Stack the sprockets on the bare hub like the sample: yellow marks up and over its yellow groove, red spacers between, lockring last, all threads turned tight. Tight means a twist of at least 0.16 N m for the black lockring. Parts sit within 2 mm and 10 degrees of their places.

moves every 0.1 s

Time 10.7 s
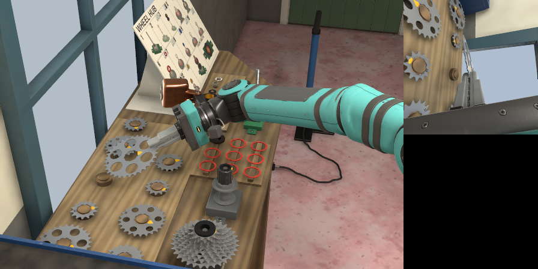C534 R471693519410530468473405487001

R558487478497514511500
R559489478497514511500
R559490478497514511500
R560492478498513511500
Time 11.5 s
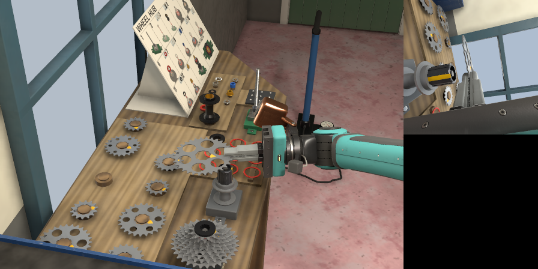C534 R513689504400504500496400499001

R539504485499507506500
R527509490499504504500
R514507494
hold
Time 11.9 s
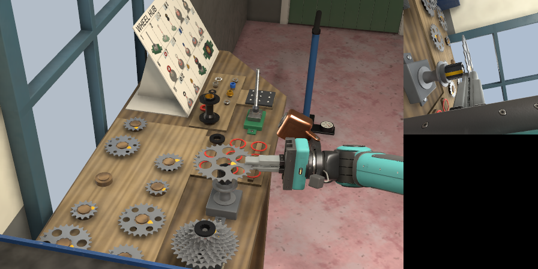C534 R523691500400500505500400500001

R502499499500500500500
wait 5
R501499500
hold
hold
hold
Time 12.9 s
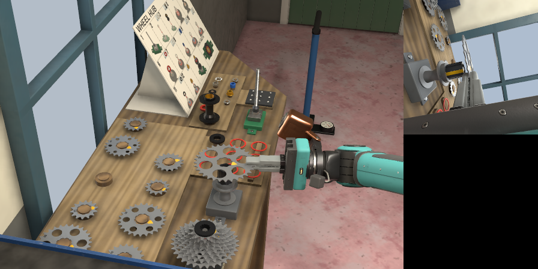C534 R523691501400500505500400500001

R501503501500497501500
R502507502500494501500
R503509503500494501500
R502506501
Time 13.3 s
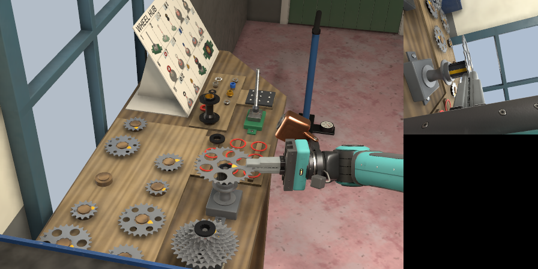C534 R523694501400500500500400500001

R502504499
R501505499
R501511499
R500516499
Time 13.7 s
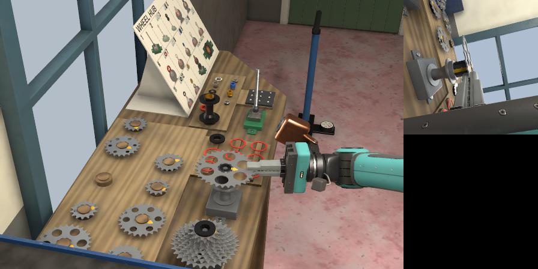C534 R524696501400499499501400500001

R500519499
R500518499
R501513499
R501508499
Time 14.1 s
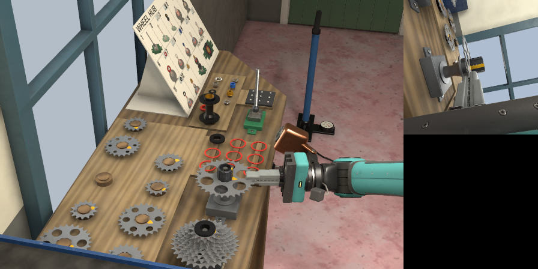C534 R523703501400499499501400500001

hold
hold
hold
R500499499500500500513
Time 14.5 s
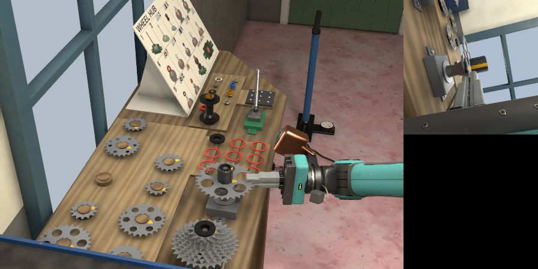C534 R524704501400499499501400500001

hold
hold
hold
R503499499
R514499499
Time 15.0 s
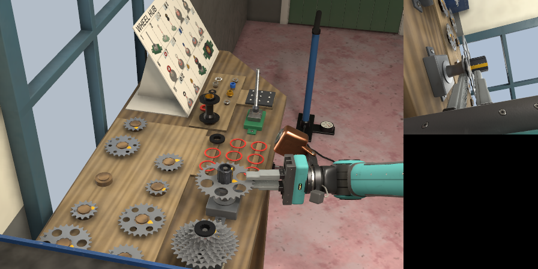C534 R524704501400499499501400500014

R525498500501499498500
R524492502504497489500
R514487504507494478535
R503486507509492470500
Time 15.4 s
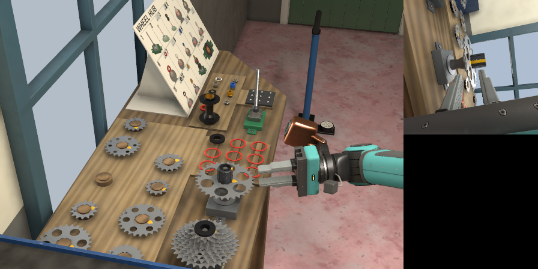C534 R531702502401516494484401495039

R499488510510491467500
R497492513510491466500
R496495514510491466500
R495497513510491466500
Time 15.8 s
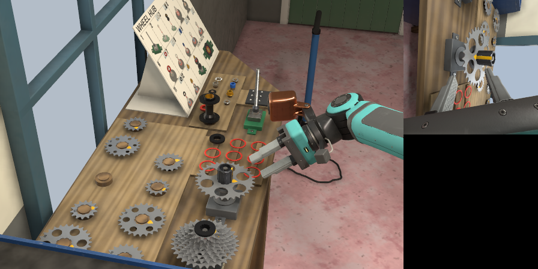C534 R529699507418556488447418479049

R496498514510491467500
R496498514510491467500
R496499515510491467500
R496500516510491466500
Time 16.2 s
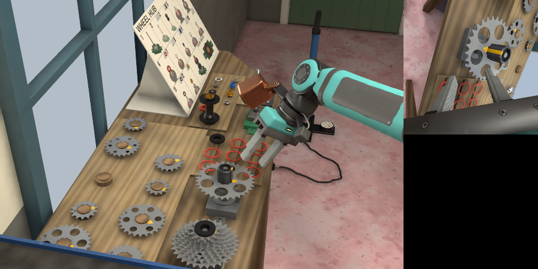C534 R527699513449585489422449464049

R496500517510491466500
R495501519510491467500
R492502521509492468500
R485507527508494475500
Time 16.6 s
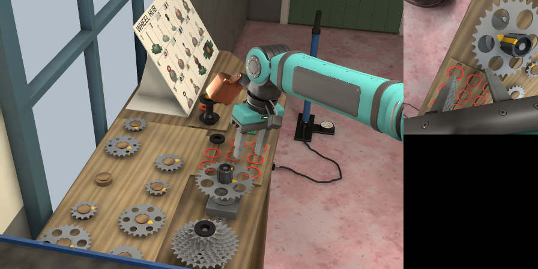C534 R525700520488599497414488451049

R478513532505496482500
R477524530503497491500
R481532524
R489534513
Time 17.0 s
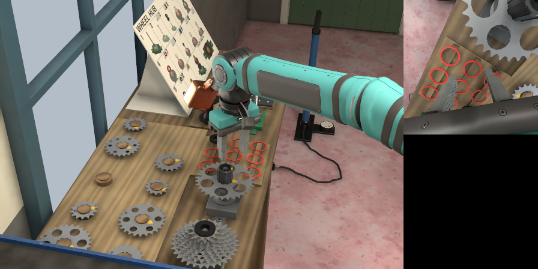C534 R517709531500600500415500448049

R495529505
R498518500
hold
hold
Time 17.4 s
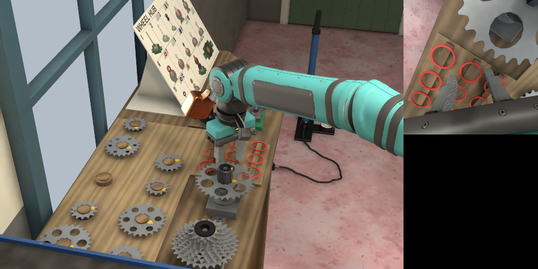C534 R516716531500600500415500448049

hold
R501505499
R501510499
R501511499
R500507499
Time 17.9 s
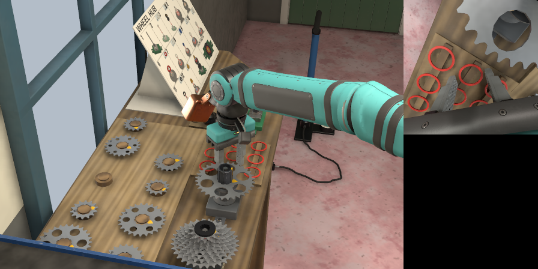C534 R516719531500600500415500448049

hold
hold
hold
R501498498500500500480
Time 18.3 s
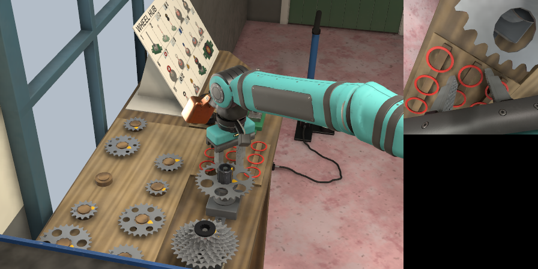C534 R516720531500600500415500448049

hold
hold
hold
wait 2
R501487499
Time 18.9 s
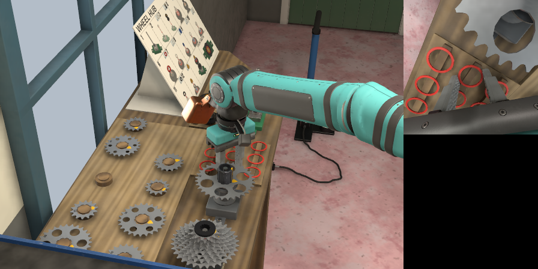C534 R516720531500600500415500448042

R500474497
R499459492
R498452484
R497451475
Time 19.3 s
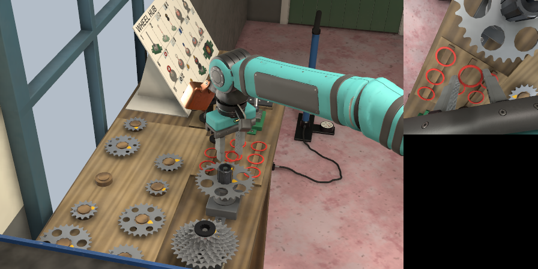C534 R515706528500600500415500448042

R496453466
R495459459
R495465454
R495474453
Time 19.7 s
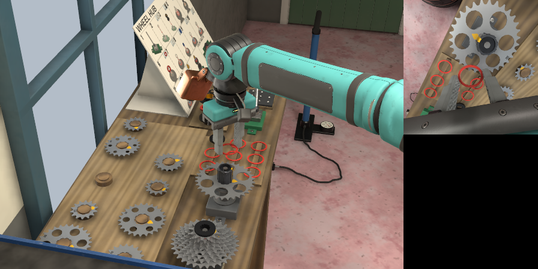C534 R514692514500600500415500448042

R495483456
R496495466
R497504477
R499506488
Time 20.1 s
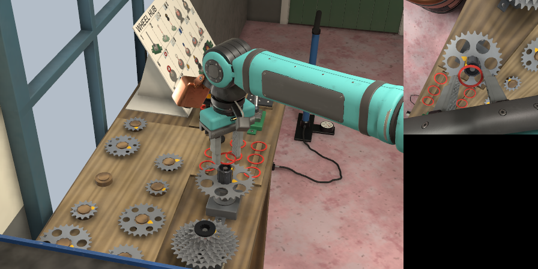C534 R512691502500600500415500448042

hold
R501500498
hold
hold
R500505499
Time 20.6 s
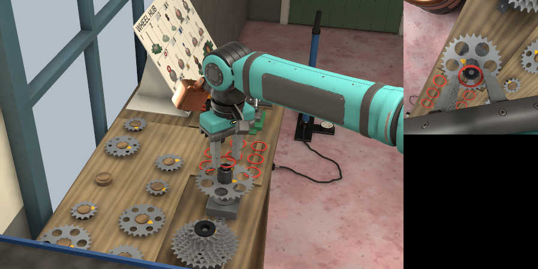C534 R512691502500600500415500448042

R499511499
R499513499
R500511499
R501511499
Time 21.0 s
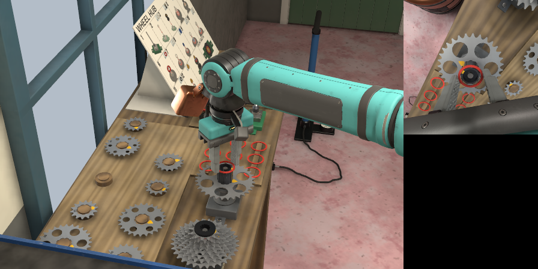C534 R512695502500600500415500448042

R501514499
R500517499
R500518499
R500514499
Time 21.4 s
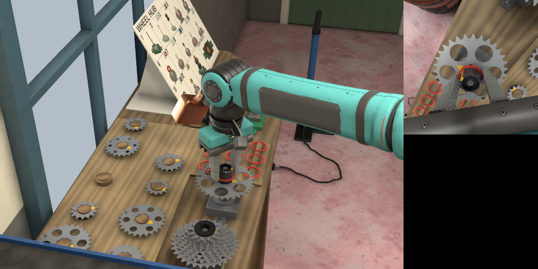C534 R512702502500600500415500448042

R501508499
hold
hold
hold
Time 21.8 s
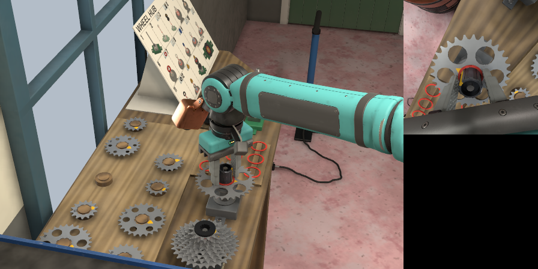C534 R512704502500600500415500448042

R500499500500500500510
R500499500500500500508
hold
R501499499
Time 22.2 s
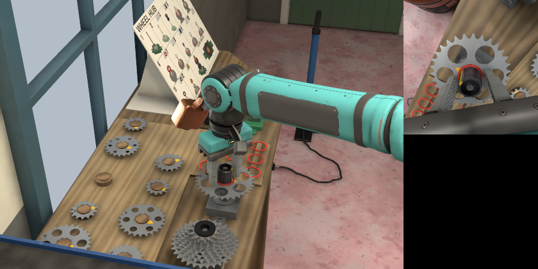C534 R511704502500600500415500448050

R501496499500500500540
R501485499
R499472498500500501500
R488463493498501505500
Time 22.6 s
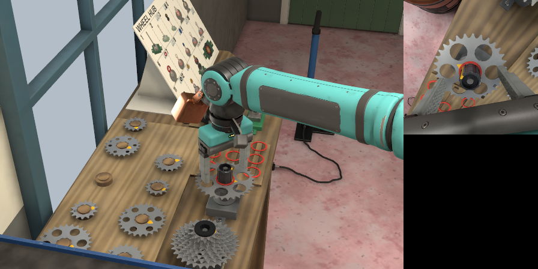C534 R511698502499600500415499448090

R473463487496502509500
R457474481493503514500
R446487477492504517500
R442498475491504520500
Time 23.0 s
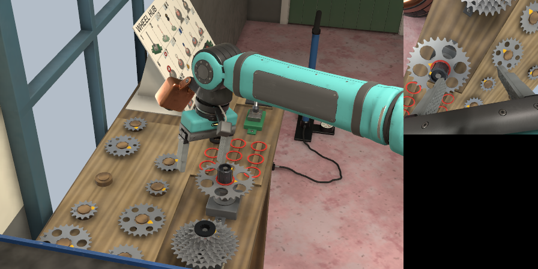C534 R496690495482598492414481452090

R443502475490504521500
R446504476490504522500
R448505478490504522500
R449507478490505521500
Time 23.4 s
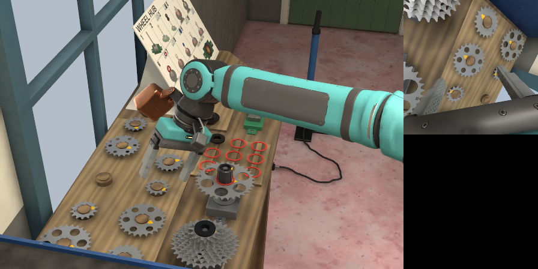C534 R476692487458589482421454460090

R449508479490505521500
R449509479490505521500
R449510479490504522500
R448513478490504522500
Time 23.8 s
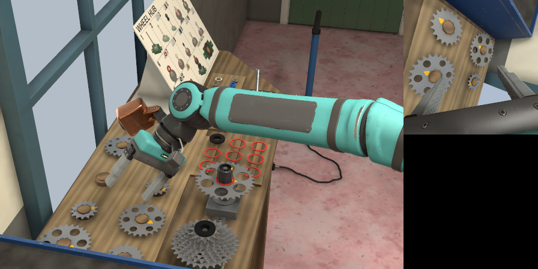C534 R457695479436572475434431471090

R448516479491504521500
R451520480491504519500
R456522482492504517500
R468523487494503513500
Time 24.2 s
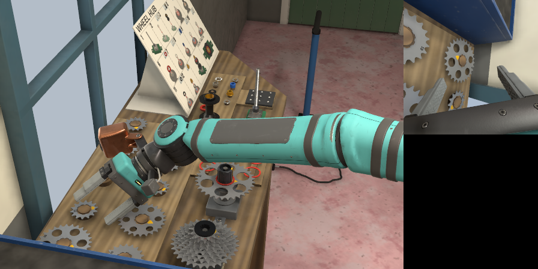C534 R439702472420553472450415482090

R479522491497502508500
R490515496499501504500
hold
hold
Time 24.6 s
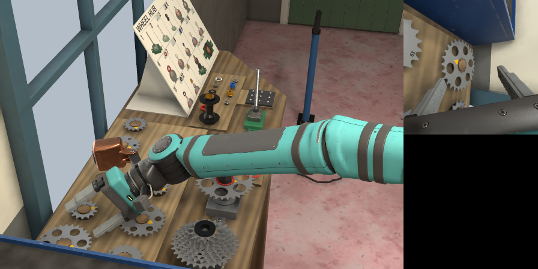C534 R435707471417549472454413484090

hold
R501504498
R500508497
R499507497
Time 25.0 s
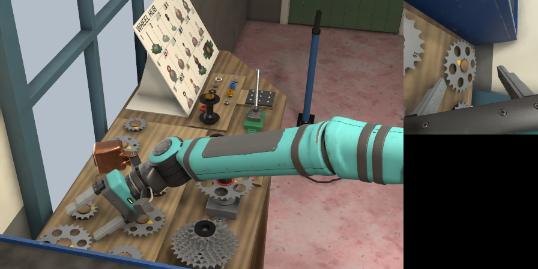C534 R435709471417549472454413484090

R497503497
R494499497
R490499495
R488498495
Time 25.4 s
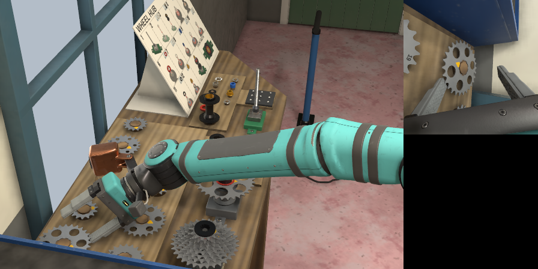C534 R433710470417549472454413484090

R487499494
hold
hold
R500498499
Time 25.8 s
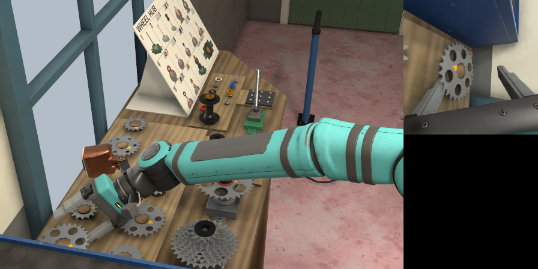C534 R430710468417549472454413484090

R501498500500500501460
R500498500500500500460
R501499500500500500460
R501499499500500500460
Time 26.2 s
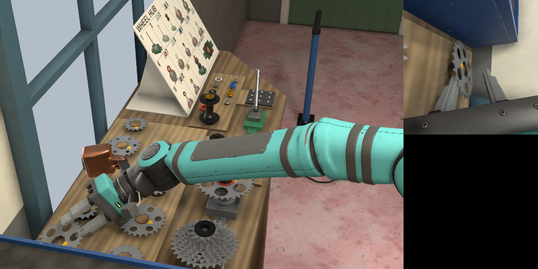C534 R429710468417549472454413484032

R501499499500500500460
R501499499500500500478
hold
hold
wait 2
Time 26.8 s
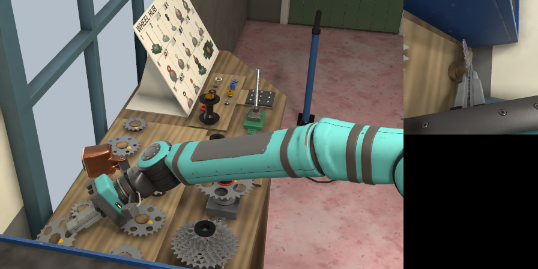C534 R430710468417549472454413484001

R507487502500500501500
R516476506499500502500
R530466512498499503500
R542466516498498505500
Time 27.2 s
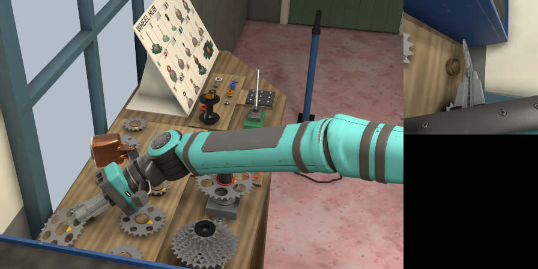C534 R436702471417546470456411485001

R550468520497497506500
R553470522497496507500
R554472522496495508500
R554473523496495509500
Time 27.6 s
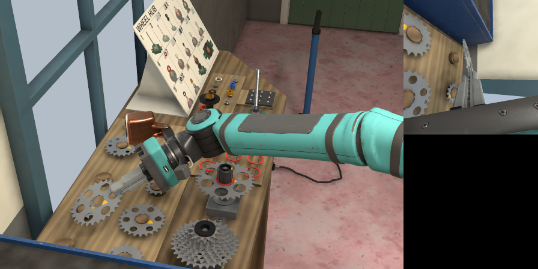C534 R455692479414537464465407486001

R555475522496495509500
R556476523496496509500
R556477523496495509500
R557479523495495509500
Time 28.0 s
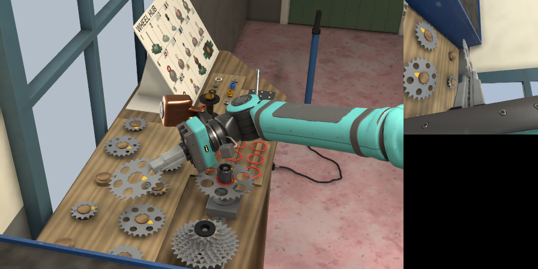C534 R475683488413526458476403490001

R557481523495495509500
R558484524495495509500
R558487524496495509500
R558491525496495509500
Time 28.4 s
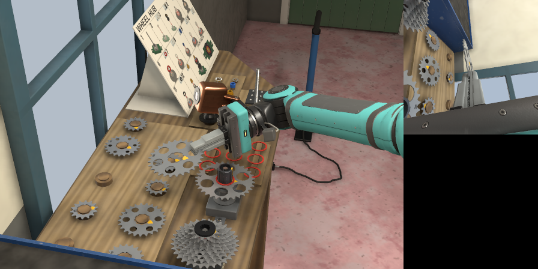C534 R496678496413514452487401494001

R558498524496495508500
R557507523496496508500
R548519519497496507500
R537529515497497506500
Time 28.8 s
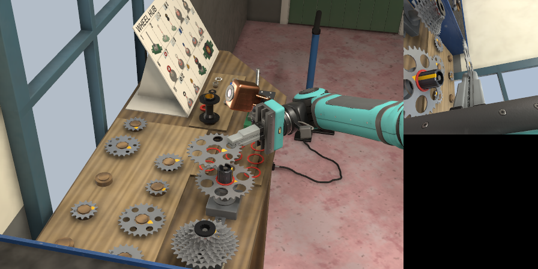C534 R515682505415504448497400498001

R522533509498497504500
R511530504498498503500
R503519500
hold
